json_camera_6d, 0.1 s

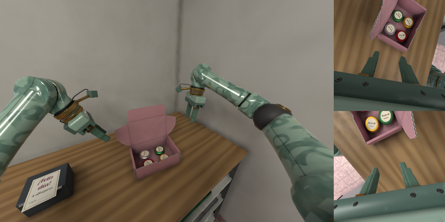R 116 33 560, -15 92 36, -24 -39 89, 48. L -237 91 420, 41 66 62, 65 27 -71, 46. Base. Camera 483, 0 -90 -44
{"right": {"position": [0.116, 0.033, 0.560], "rotation": [-0.959, -0.052, -0.277, -0.236, -0.386, 0.892], "gripper": 0.048}, "left": {"position": [-0.237, 0.091, 0.420], "rotation": [0.641, -0.699, 0.316, 0.646, 0.269, -0.714], "gripper": 0.046}, "base": [0.000, 0.000, 0.000]}

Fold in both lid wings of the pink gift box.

{"right": {"position": [0.077, 0.010, 0.587], "rotation": [-0.920, -0.012, -0.392, -0.354, -0.407, 0.842], "gripper": 0.045}, "left": {"position": [-0.257, 0.090, 0.465], "rotation": [0.701, -0.705, 0.112, 0.484, 0.354, -0.800], "gripper": 0.046}, "base": [0.000, 0.000, 0.000]}
